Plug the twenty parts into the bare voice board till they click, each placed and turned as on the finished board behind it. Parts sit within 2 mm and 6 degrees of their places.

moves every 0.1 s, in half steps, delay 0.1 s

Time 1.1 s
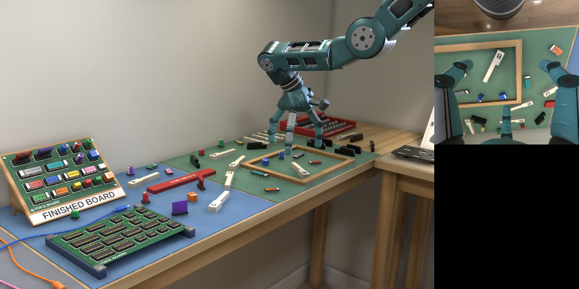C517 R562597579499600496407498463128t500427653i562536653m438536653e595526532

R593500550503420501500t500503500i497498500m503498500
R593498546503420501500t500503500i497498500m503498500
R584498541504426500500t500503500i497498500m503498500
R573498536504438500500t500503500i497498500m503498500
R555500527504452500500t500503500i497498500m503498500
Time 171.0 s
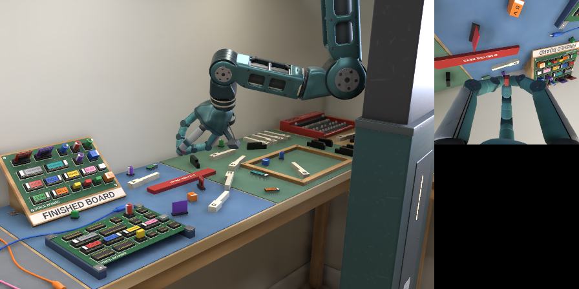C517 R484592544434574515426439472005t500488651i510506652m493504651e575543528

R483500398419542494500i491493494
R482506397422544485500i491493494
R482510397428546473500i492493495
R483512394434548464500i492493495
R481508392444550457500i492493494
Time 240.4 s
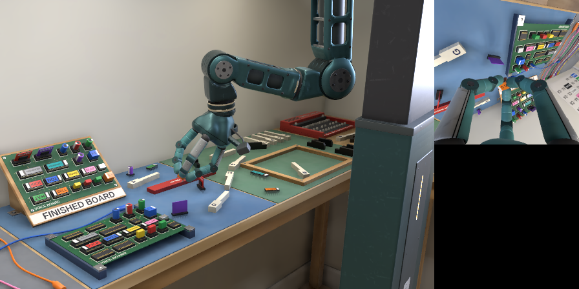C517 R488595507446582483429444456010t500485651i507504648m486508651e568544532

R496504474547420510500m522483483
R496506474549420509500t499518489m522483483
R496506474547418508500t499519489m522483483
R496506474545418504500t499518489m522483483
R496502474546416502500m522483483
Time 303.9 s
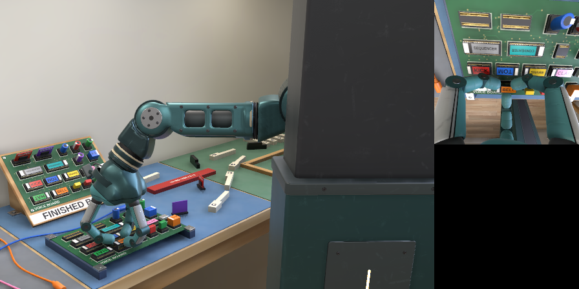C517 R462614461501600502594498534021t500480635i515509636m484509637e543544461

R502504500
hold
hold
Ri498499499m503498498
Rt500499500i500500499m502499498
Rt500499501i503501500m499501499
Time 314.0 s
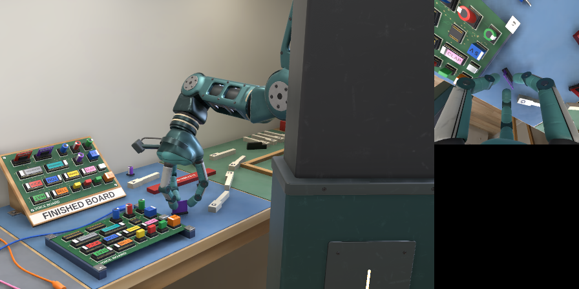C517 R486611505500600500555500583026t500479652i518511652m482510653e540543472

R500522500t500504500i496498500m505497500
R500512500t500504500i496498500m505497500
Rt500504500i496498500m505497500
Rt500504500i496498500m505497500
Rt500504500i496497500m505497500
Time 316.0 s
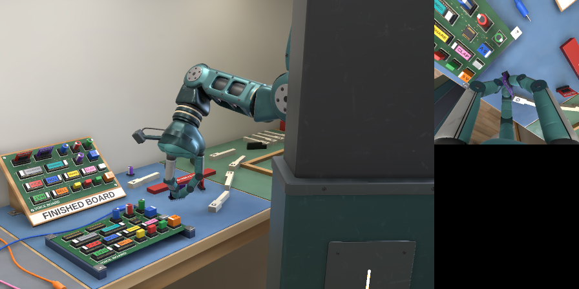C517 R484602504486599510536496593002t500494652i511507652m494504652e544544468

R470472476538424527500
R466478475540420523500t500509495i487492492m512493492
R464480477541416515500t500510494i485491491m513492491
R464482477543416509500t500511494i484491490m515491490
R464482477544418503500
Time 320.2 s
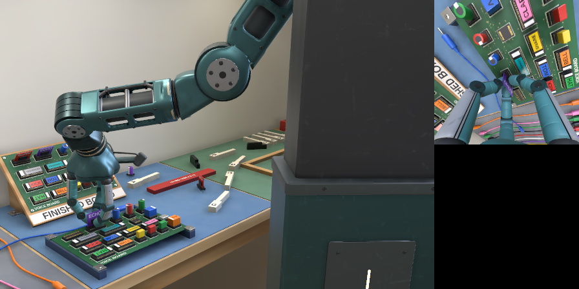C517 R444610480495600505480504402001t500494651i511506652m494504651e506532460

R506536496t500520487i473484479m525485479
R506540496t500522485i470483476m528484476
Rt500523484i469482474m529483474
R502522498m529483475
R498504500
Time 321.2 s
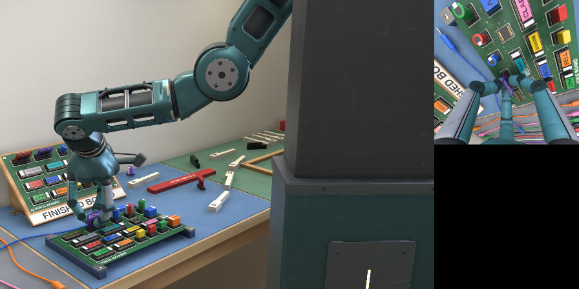C517 R445610480495600504480503402000t500494650i511506652m494503651e506532460

R496488500t500499500i501500500m499500500
R498480500i501501500
R500466500t500499499i501500499m499501499
R502458500t500498499i501500499m499501499
R509456509500504498500t500493500i504503500m494503500
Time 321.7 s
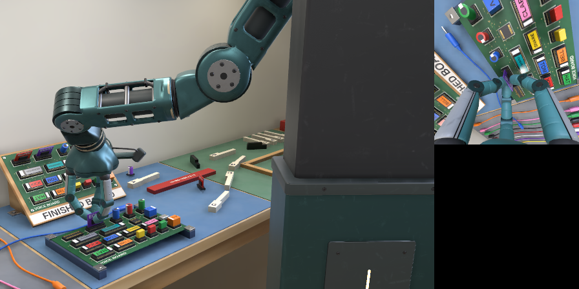C517 R444605480495600505480503402005t500492651i513507652m492505651e508533460

R516456521498510498500t500487501i510506500m489506501
R538460553498520500500t500485502i510506501m487507502
R562466581498530500500i506504500
R579480598496540500500
R580490604496544500500t500498500m497501500
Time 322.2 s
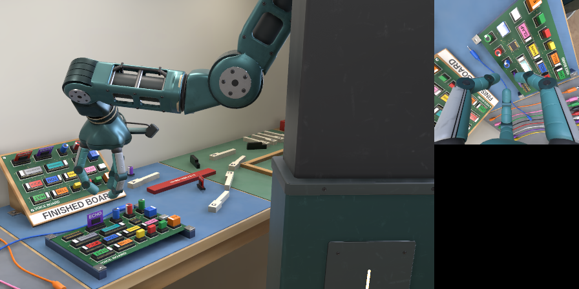C517 R453594492496600504464502407034t500475652i523513652m479512652e516537466

R580498604496548498500
R578500604498550498500i500500501
R577502602498550498500
R578502604498550498500
R580504604498550498500
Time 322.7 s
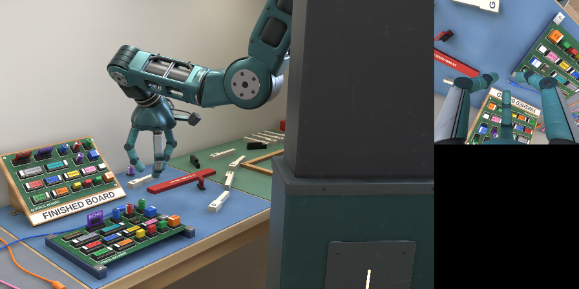C517 R474594519497600501428499430036t500474652i523513653m477513652e522538476

R580508604498548498500
R575518598498542498500
R568528589498536498500
R549534564500526496500
R529536538500516498500
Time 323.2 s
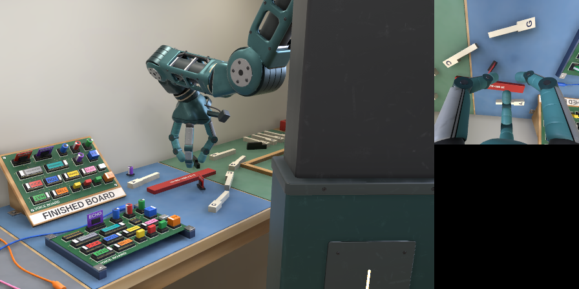C517 R493599543499600499408499462036t500474652i523513653m477513652e523534491

R513532515
R504526504502502500500
R500516500
R500508500
hold
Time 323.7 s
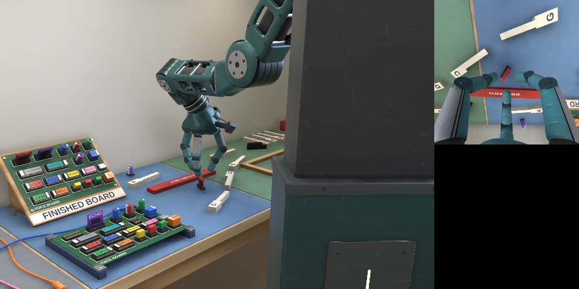C517 R496605547500600500406499466036t500474652i523513653m477513652e522532493

hold
R500500500
hold
R500502500t500503500i497498500m502499500
R498512502t500505500i495497500m504498500
R496524504
R496532502t500505500i495497499m504498500
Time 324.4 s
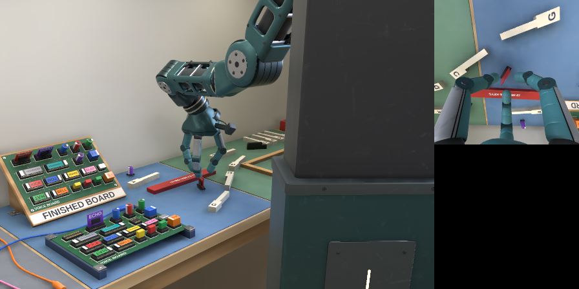C517 R496607547500600500406500466029t500478652i520511653m480512652e521532494

R498534500t500505500i495497499m504498500
R500530498t500505500i495497500m504498500
R500522500t500505500i496498500m504498500
Rt500505500i496498500m504498500
Rt500505500i495497500m504498500
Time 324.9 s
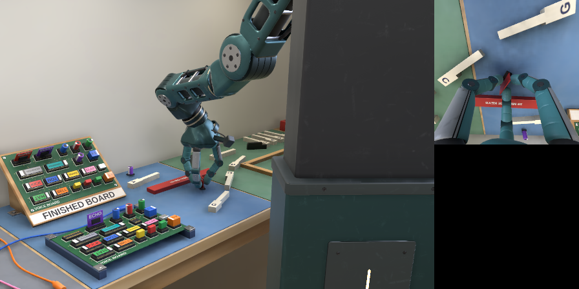C517 R495614547500600500406500466015t500485652i513508652m485509652e519529496

Rt500505500m504497500
Rt500503500i495497500m504497500
Rt500499500i500500499m505497500
Rm506497499
Rt500500499m507496499
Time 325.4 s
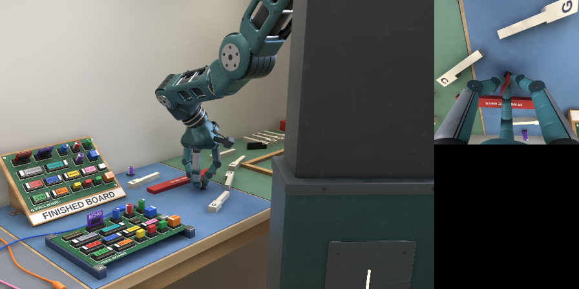C517 R495614547499600500406500466008t500487653i510506653m489506654e519530496

Rt500502499i499500500m505497499
Rt500508497i493496497m507496496
R500496500t500512494i487492493m512493491
R500490500t500515492i484490489m516491488
R500474500t500515492i487492492m514491490
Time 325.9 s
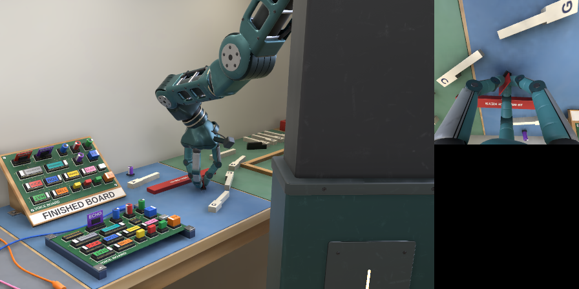C517 R495614547500600500406500466002t500488653i507504651m494503652e520530496

R500458500m512492491
R495446492500492500500m512492492
R486444479500482500500i489492493m512492492
R465442453500466500500i489492493m512492492
R447444428500452500500i489492493m512491492
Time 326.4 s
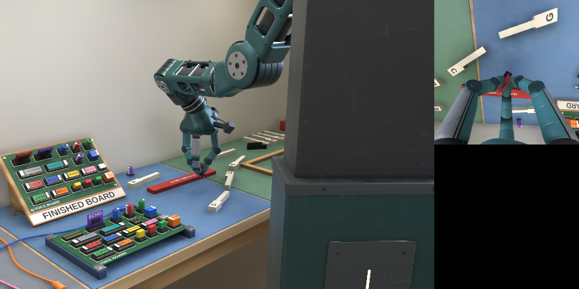C517 R494603545499600500408500461001t500488653i507504651m494503651e523533491

R434456411500440498500i489492493m511491492
R429468404500432498500i489491493m511491492
R429478404498428500500i489491493m511491492
R431486407498426500500t500515492i489491492m511491492
R431494409498426500500i490491492m511490492
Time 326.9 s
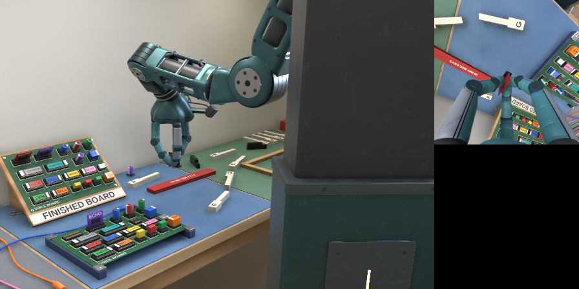C517 R476592521500600500446500416001t500488653i507504651m494503651e524539474

R431498409498424502500i490491492m511490492
R431500407498424502500i490490492m510490492
R431500407500424502500i490490492m510490492
R431500407500426502500i490490492m510490492
R431500407498428502500i490490492m510489492
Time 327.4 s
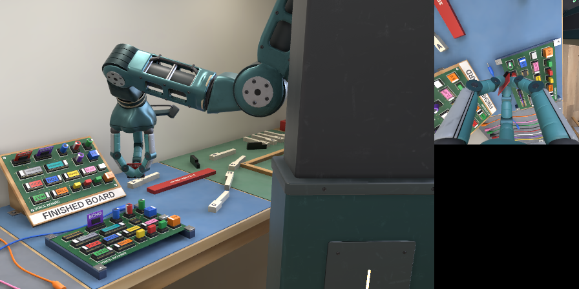C517 R460592500501600500504500400001t500488652i507504651m494503651e524540466

R427504404498430500500i490490492m510489492
R427510404500434500500i490490493m509489492
R434522411500444502500i491490493m509489493
R445534426498456502500i491490493m509489493
R466544451498470502500i491489493m509489493
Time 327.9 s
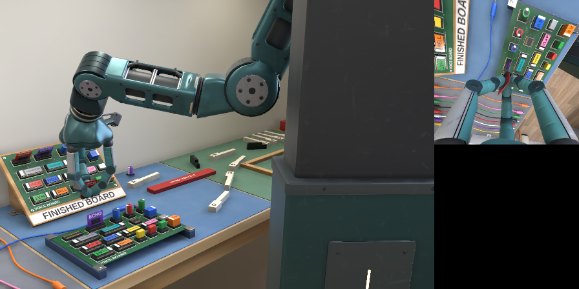C517 R441595474501600501563500422001t500488652i507504651m494503651e517537459

R484548477498484502500i491489493m509489493
R494546494i491489493m509489493
R498538500i491489493m508489493
R500524502i491489493m508489493
R502512502t500516492i491489493m508489493
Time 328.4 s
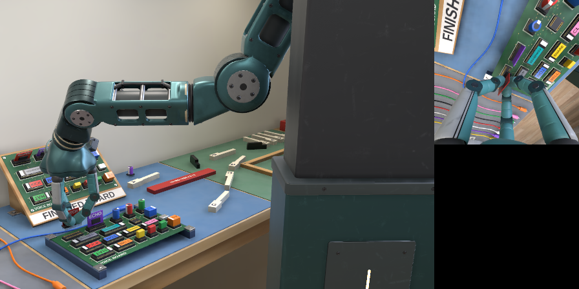C517 R437606469500600500571500429001t500488652i507504651m494503651e514536458

Ri492489493m508489493
Ri492489493m508489493
Ri492489493m507489493
Ri492489493m507489493
Rt500516491i492489493m507488493
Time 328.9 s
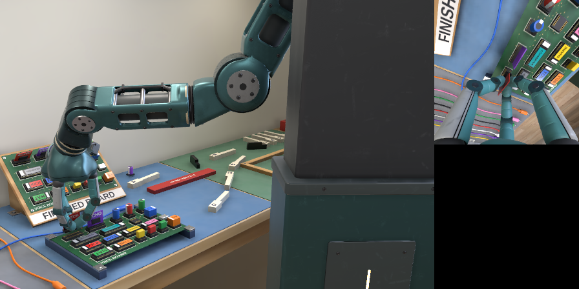C517 R437607469500600500571500429001t500488653i507504651m494503651e515536459

Ri492489493m507488494
Ri492489493m507488494
Ri492489493m507488494
R500500500500498500500i493489493m507488494
R500502502500490504500i493488493m507488494
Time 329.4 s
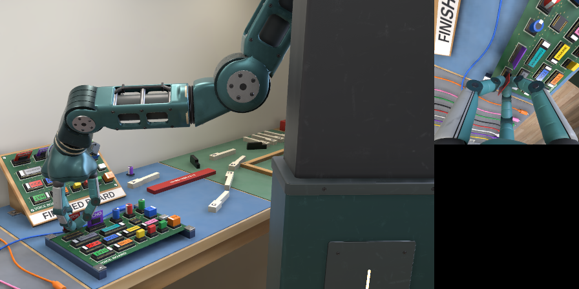C517 R437607469500600500571500430001t500488653i507504651m494503652e515536459

R502506502497484508500i493488494m507489494
R504506502498488506500i493488494m506489494
R502504500i493488494m506489494
R500504498i493488493m506489494
R498506498i493488493m506489494
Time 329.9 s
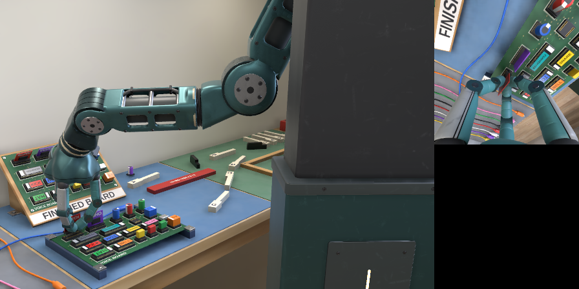C517 R438608469497600498576501435001t500488653i507504651m494503652e518538459

R498506498i493488494m506489495
R500506500i493488494m506489495
Ri493488494m506489495
Ri493488493m506489494
Ri493488493m506489494
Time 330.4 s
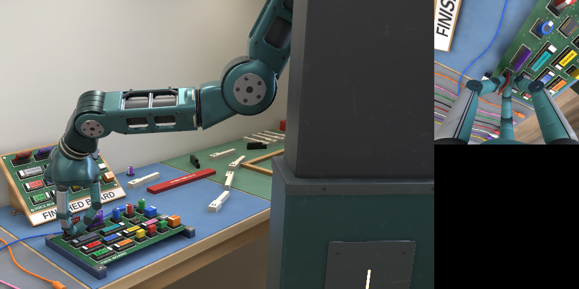C517 R438609469497600498576502435001t500488653i507504651m494503652e517538459

Ri493488493m506489494
R500502500t500522487i490485491m510487492
R502510500t500529480i480481482m520482483
R504518498t500531477i478479479m522480479
R506528498t500530478i478480479m522480479
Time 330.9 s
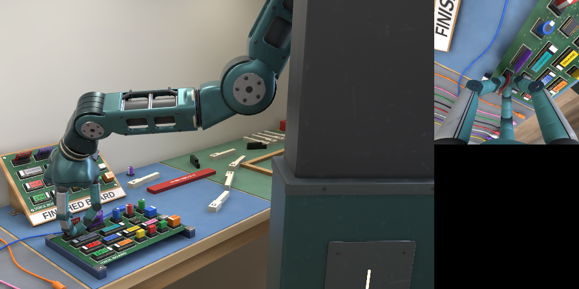C517 R437610469496600499576502435000t500489652i506504650m495503651e517537459

R508536499t500528480i478480479m522480480
R510538499t500526484i473484477m529483475
R508536499
R504518500
R500500500
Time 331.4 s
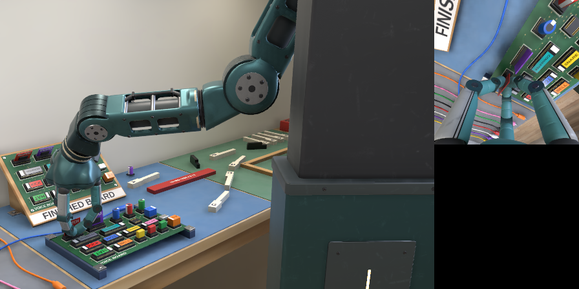C517 R437610469495600499576503435000t500489652i506503650m495503650e517537459

R498496500
hold
hold
R498494500t500521488i478488483m522487482
R498492500t500507496i492495495m508495495
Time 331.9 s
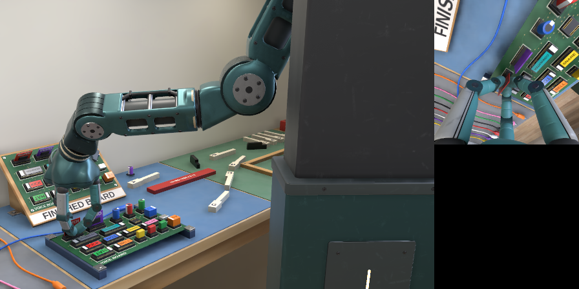C517 R437610469497600498576502435000t500489652i506503650m495503651e517538459

R498486500t500500499i501500500m499500500
R498478500t500499500
R498464500t500499499i501501499m499501499
R500452504t500499499i501501499m499501499
R503446512500504500500t500495500i505503500m494503500
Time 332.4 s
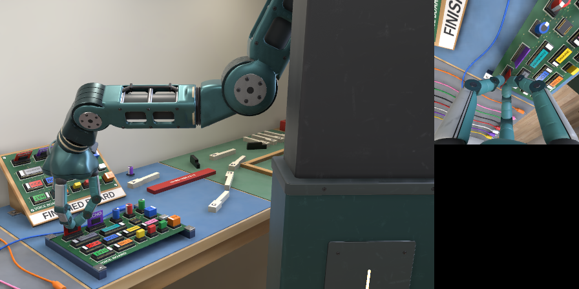C517 R437603469496600499576502435005t500486652i508505650m493504651e518538459

R504442528502508502500t500489501i511506502m488507501
R507442565502516502500i511507502m487507501
R512446601504526502500t500494500
R515456625504532502500i505503501m495503501
R516470632504536504500
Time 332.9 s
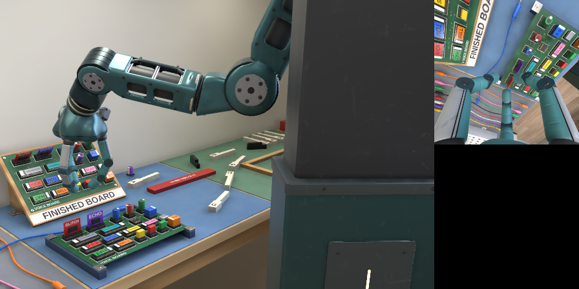C517 R439589488494600501564505423032t500475653i521512652m479512652e519538464

R516482636504538506500
R516490636506540506500
R516496636506540506500
R516500636504540506500
R516500636503540508500
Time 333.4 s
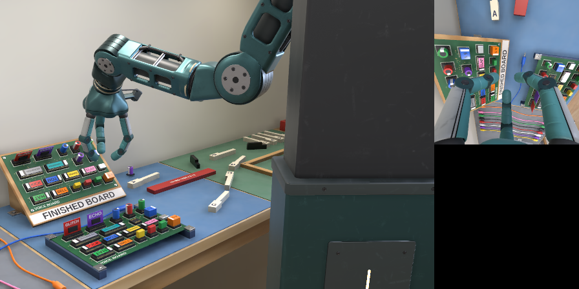C517 R443587523490599507533510406034t500475652i522513653m478512653e515535476

R516500638503540508500
R514500635503536508500
R514500629503532508500
R514500613504526506500
R513498595502520506500
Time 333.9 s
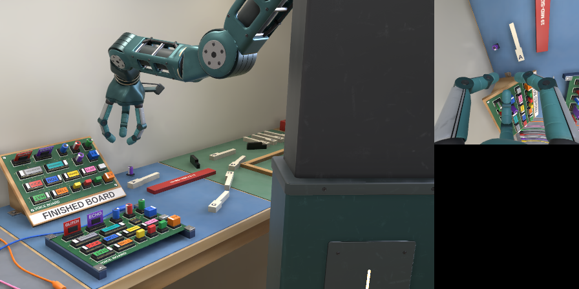C517 R447587557486598512502512401034t500475652i522513653m478512653e508525493

R509500571502514504500
R504502548502510502500
R502502524
R501500510
hold
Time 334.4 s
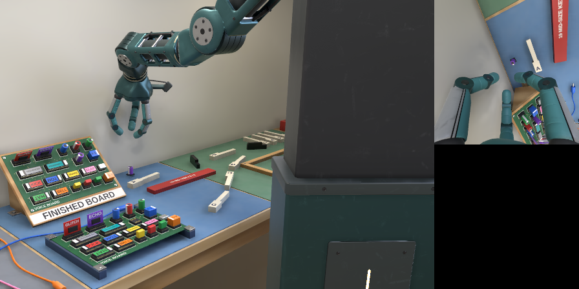C517 R448587568485598514495513401034t500475652i522513653m478512653e505518501

hold
hold
R500504500
R500516500e500516500
R498532500e500534500
R500548500e500546500
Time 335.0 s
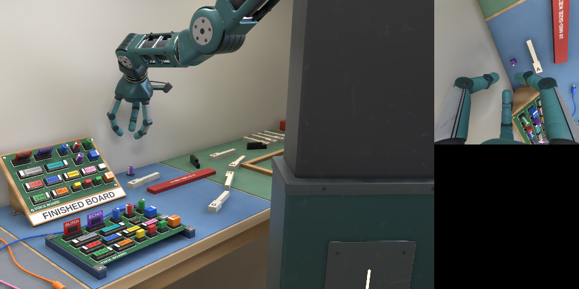C517 R448589568485598514495513401034t500475652i522513653m478512653e505521501

R500554500e498542502
R500552500e498540502
R500546500e500542500
R500544500e500544500
R500542500e500546500
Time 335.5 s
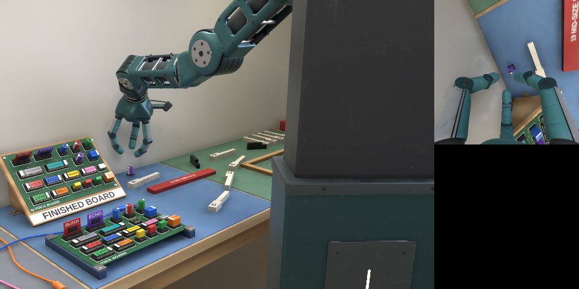C517 R448602568485598514495513401034t500475652i522513653m478512653e504532501

R500534500e504550496
R500518500e504536496
hold
hold
hold
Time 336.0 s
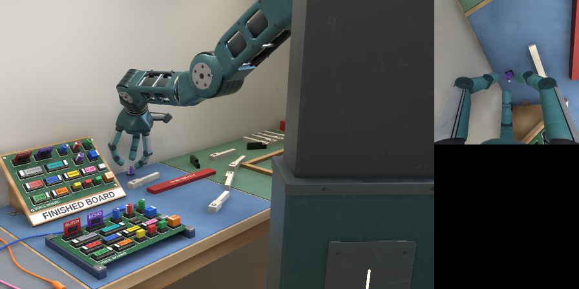C517 R448608568485598514495513401034t500475652i522513653m478512653e505539501

R500500500
Rt500502500i498499500m502499500
R500510500t500505500i495497500m504497500
R498524498t500505500
R498528498500498500500t500505500i495497500m505497500
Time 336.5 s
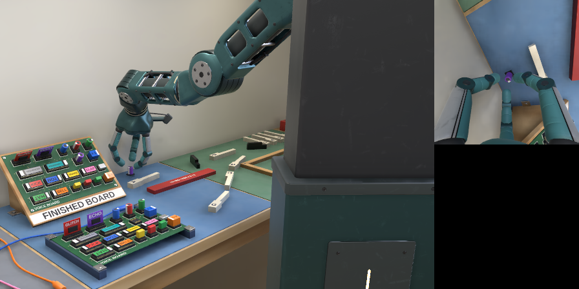C517 R448610568485598514495513401026t500479652i518510653m482511653e504538501

R498526500t500505500i495497500m505497500
R500516502t500505500i495497500m505497500
Rt500505500i495497500m505497500
Rt500505500i495497500m505497500
Rt500503500i499499500m505497500
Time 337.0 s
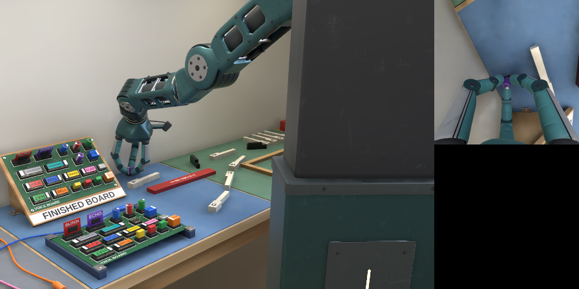C517 R448614568485598514496513401012t500486653i512507653m488507653e502536502

Rt500506497i491495495m508495495
Rt500514492i481489487m518490487
Rt500517490i478487484m521488484
Rt500514492i481489487m518490488
hold
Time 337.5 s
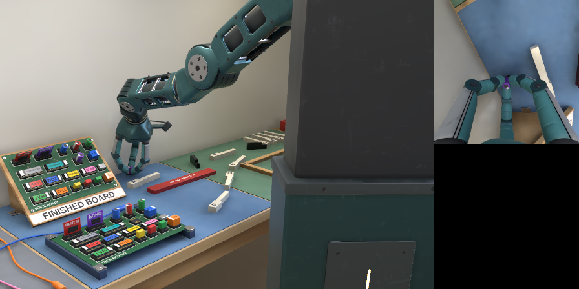C517 R448614568485598514496513401008t500487652i511506652m489506652e502536502

R500496498
R500490498i482489488
R500476500
R500462500
R502450494
R505448480500502500500
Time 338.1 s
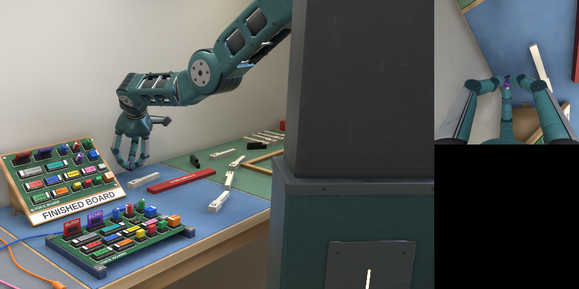C517 R448608568485598514495513401008t500487652i511506652m489506652e505540500

R510448449500504500500t500515492i480488487m519489488
R516450415500506500500t500517490i478487484m521488485
R522458387500508500500t500520488i475485481m524486482
R524470373500508500500i475485481
R526482370498510498500
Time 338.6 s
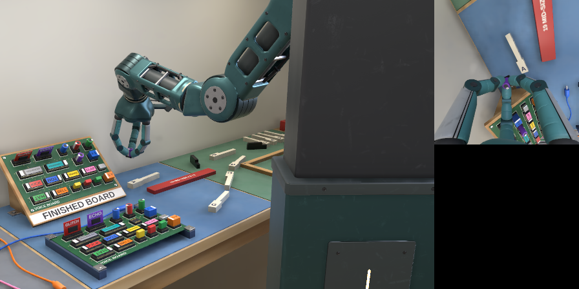C517 R452595549485598515491514401008t500488652i511506652m490506652e514553484

R526492368498510498500
R524498369498510500500
R524502367498512500500
R526502368500512500500
R526504368500510498500
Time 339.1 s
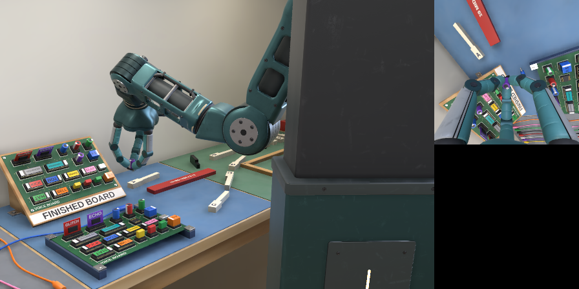C517 R458594515486598516481513403008t500488652i511506652m490506652e524561468

R523514375498508498500
R520526387498508500500
R516536417
R510540451
R504540478498502498500
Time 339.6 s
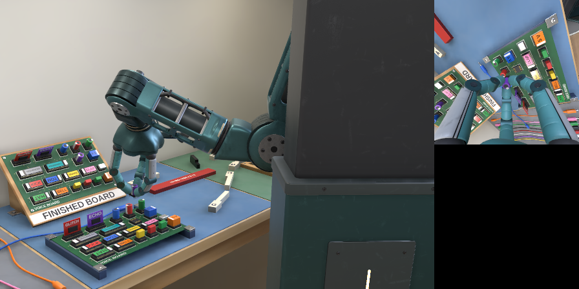C517 R464599488487598517476514404008t500488652i511506652m490506652e531563460

R500538494
R498528500
R500516500
hold
hold
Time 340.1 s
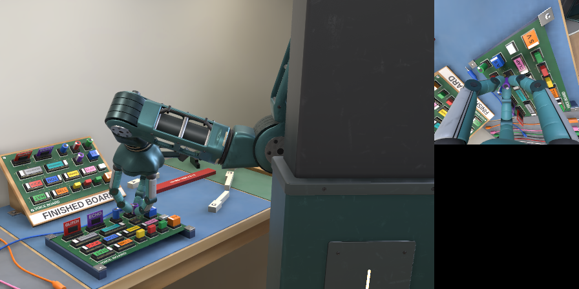C517 R464606487488598517475513404008t500488652i511506652m490506652e532563460

hold
hold
hold
R500506502494502496500
R500510504491504491500
R498510504492502493500
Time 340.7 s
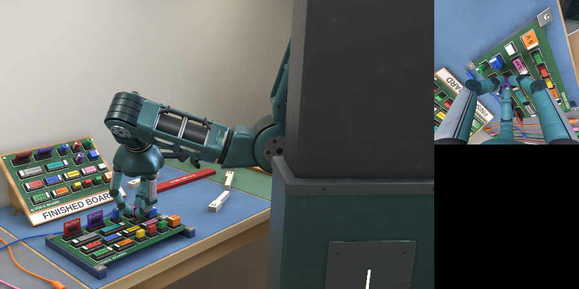C517 R464607487491599513474511404008t500488652i511506652m490506652e530563460

R496510502496500498500
R498508500
R500504500
hold
hold
